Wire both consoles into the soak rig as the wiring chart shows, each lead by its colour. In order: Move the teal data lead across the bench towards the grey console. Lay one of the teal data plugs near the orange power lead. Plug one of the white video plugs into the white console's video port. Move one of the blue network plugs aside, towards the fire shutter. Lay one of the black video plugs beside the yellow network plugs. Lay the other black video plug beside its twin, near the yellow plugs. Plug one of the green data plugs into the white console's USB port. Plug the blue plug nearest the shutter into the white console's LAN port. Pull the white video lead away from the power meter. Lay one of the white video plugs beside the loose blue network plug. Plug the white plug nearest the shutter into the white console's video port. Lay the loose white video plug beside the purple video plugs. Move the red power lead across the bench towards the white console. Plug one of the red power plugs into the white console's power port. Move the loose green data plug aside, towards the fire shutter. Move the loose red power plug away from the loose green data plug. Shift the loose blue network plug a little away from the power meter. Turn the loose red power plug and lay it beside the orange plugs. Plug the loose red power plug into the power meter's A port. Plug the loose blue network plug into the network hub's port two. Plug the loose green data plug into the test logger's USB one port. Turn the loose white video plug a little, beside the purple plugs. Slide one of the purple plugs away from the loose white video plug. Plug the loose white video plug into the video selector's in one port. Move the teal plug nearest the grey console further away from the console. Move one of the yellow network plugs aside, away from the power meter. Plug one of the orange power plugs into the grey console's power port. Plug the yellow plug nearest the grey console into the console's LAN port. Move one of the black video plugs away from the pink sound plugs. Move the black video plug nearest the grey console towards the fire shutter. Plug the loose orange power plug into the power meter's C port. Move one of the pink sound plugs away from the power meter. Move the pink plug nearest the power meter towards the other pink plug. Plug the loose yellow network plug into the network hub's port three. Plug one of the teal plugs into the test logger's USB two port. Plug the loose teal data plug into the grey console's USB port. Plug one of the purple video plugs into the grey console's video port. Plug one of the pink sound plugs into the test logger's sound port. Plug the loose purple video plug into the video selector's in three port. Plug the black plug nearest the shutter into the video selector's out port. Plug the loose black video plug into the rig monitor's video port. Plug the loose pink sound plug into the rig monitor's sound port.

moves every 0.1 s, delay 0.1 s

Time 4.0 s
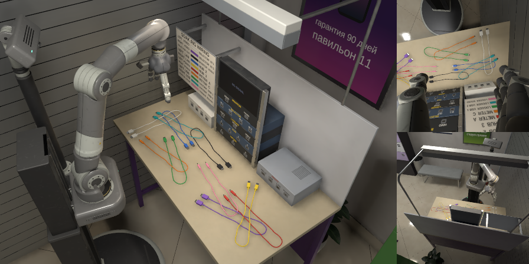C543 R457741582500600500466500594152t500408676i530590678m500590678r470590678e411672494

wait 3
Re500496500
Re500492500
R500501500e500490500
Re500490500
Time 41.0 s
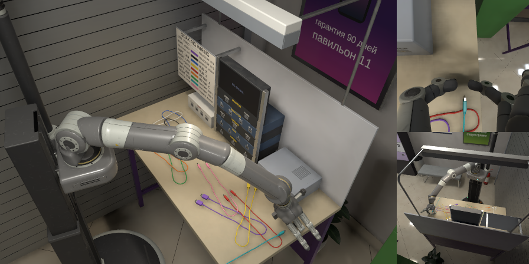C543 R597825457538592510546490412020t500477658i530625657m500520661r470625657e488708459

hold
hold
hold
hold
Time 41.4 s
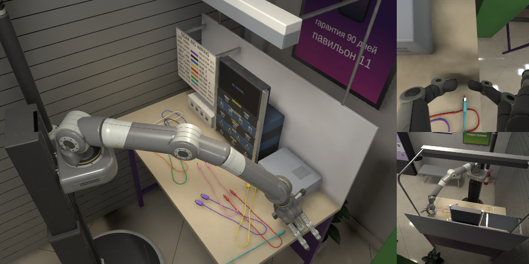C543 R597825457538592510546490412020t500477658i530625657m500520661r470625657e488708459

hold
hold
hold
hold
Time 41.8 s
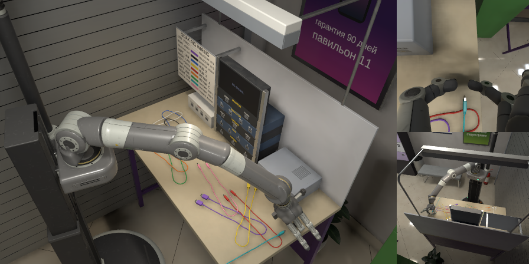C543 R597825457538592510546490412020t500477658i530625657m500520661r470625657e488708459

hold
hold
hold
hold
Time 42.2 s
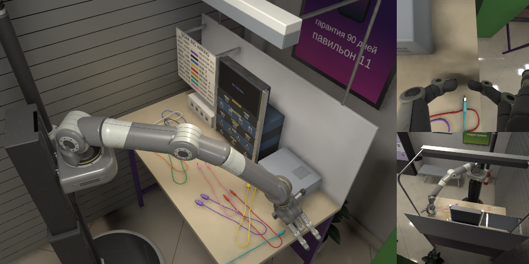C543 R597825457538592510546490412020t500477658i530625657m500520661r470625657e488708459

hold
hold
hold
R499489500
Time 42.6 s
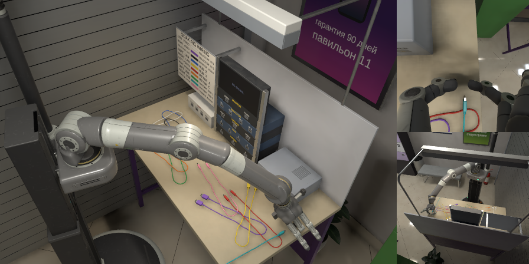C543 R597825457538592510546490412020t500477658i530625657m500520661r470625657e488708459

R497478498
R491473493
R483476487
R476484479
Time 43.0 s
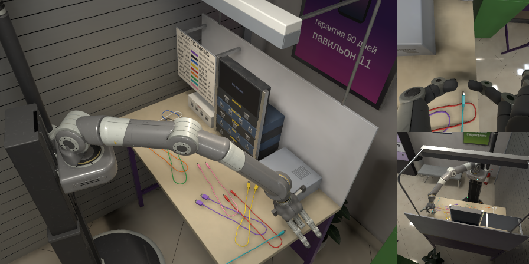C543 R595817455538592510546490412020t500477658i530625657m500520661r470625657e487699457

R471497475500501501500
R477514481500501501500
R488526491
R496528497
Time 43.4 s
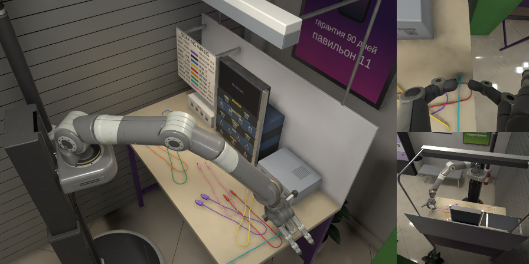C543 R584816446538592509545490412020t500477658i530625657m500520661r470625657e483689450

R499522498
R499511499
R499503500
hold
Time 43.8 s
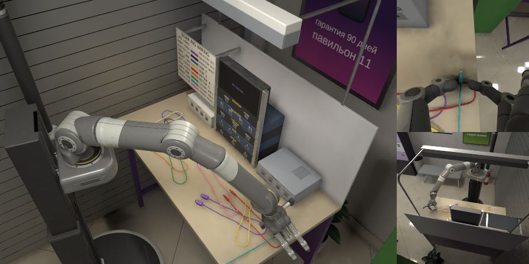C543 R583825445537592509546490412020t500477658i530625657m500520661r470625657e484695449

hold
R503504503
R506509505
R505514504
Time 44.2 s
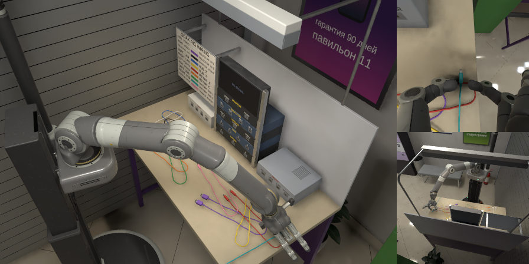C543 R583826446538592509546490412020t500477658i530625657m500520661r470625657e484696449

R502515502
R499512501
R500507500
R500503500
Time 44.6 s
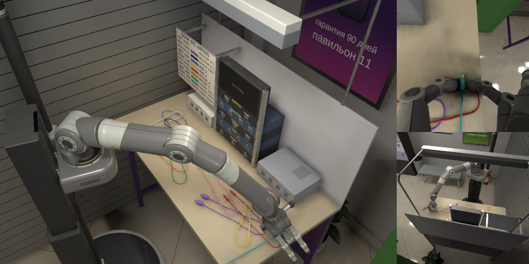C543 R584832447537592509546490412020t500477658i530625657m500520661r470625657e485702450

hold
Rt500500501
hold
Rt500503501m500495500
Rt500504501m500494500
Rt500504500
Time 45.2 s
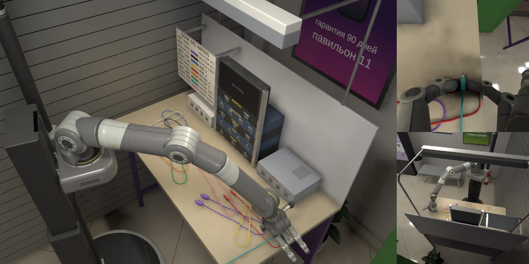C543 R584832447537592509546490412018t500478657i530625657m500519661r470625657e485703450

Rt500504500m500494499
Rt500503500m500494499
Rt500503501m500495500
Rt500499500m500499499
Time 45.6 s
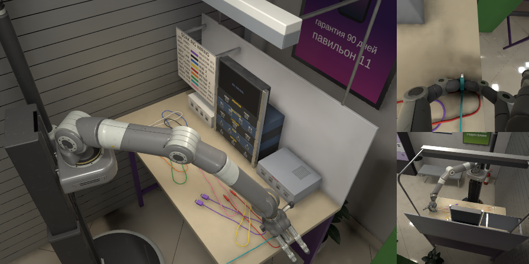C543 R584832447537592509546490412007t500482657i530625657m500512660r470625657e485703450

Rt500501499i500496504m500497497r500498502
Rt500502498i500493506m500495496r500493506
Rt500501499i500493506m500497498r500491508
Ri500492506m500498499r500492506
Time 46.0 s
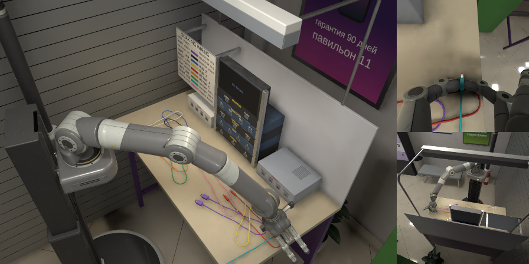C543 R584833447537592509546490412005t500483657i530622660m500512659r470622659e485703450

Rt500499500i500493505r500496503
Ri500494504
R500498500500500499500t500501500i500495503r500504497
R499490499501500498500t500502499i500493504m500496498r500502498
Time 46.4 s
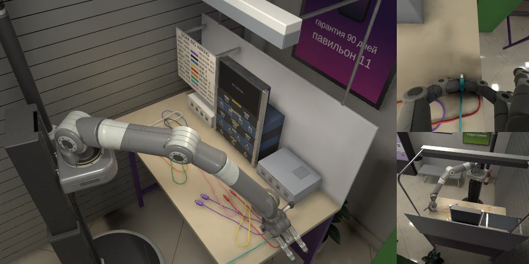C543 R584833447537592509546490412006t500482657i530613666m500512659r470611668e485703450

R498479498503500496500i500492505r500499500
R495469496505500492500t500504499i500492505m500494498r500498501
R493463496506499489500i500492505
R492459496507499488500t500504499i500492504m500493497r500503498
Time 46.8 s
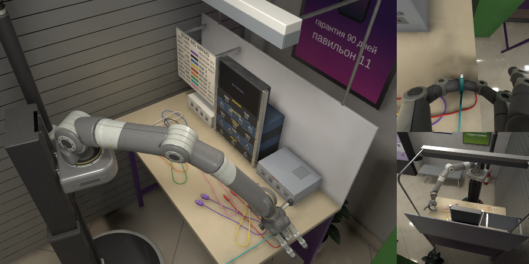C543 R584824446544589513545490411005t500482657i530604671m500511659r470606671e482694443

R492458496508499488500t500505498m500492496r500504498
R491458495508500489500t500506497i500496502m500491494
R491458495507500489500m500490494
R492457496507499489500t500507496i500498501m500488493r500500499
